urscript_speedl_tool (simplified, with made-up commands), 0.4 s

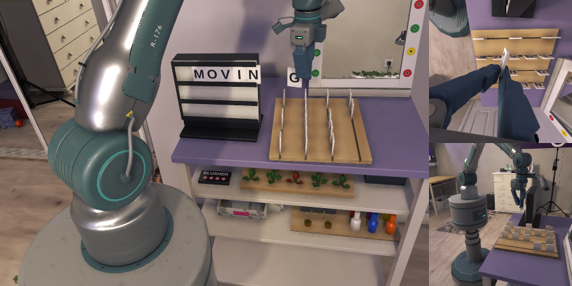R 197 431 869, 0 100 -1, 48 1 87, 3. Camera 638, -6 58 81, 99 11 0

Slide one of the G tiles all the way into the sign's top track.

speedl(in_tool([0.121, -0.009, -0.015, 0.00, 0.01, -0.53]), a=5)
rq_move(255)
